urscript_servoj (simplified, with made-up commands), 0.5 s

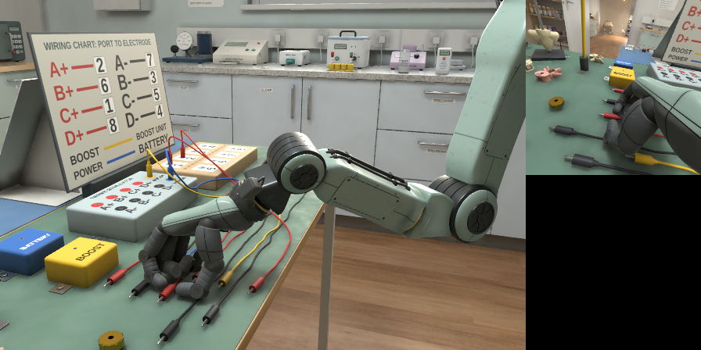R joints -42 9 108 -17 -71 58, 546 382 719, 13 44 -89, 99 -15 7, 6, tips 23 38 128, 24 76 131, 8 52 90, -14 48 80. Torso joints 463. Base. Camera 235 881 1084, 31 -90 -30, -94 -33 1
servoj([-0.7339, 0.1520, 1.8789, -0.2917, -1.2399, 1.0084])
rq_move(241)
set_thumb([0.023, 0.038, 0.128])
set_index([0.024, 0.076, 0.131])
set_middle([0.008, 0.052, 0.090])
set_ring([-0.014, 0.048, 0.080])
set_torso([0.463])
set_base([0.000, 0.000, 0.0000])

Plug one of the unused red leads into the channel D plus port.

servoj([-0.7319, 0.1495, 1.8654, -0.2911, -1.2246, 1.0113])
rq_move(254)
set_thumb([0.022, 0.041, 0.129])
set_index([0.024, 0.069, 0.131])
set_base([0.000, 0.000, -0.0005])
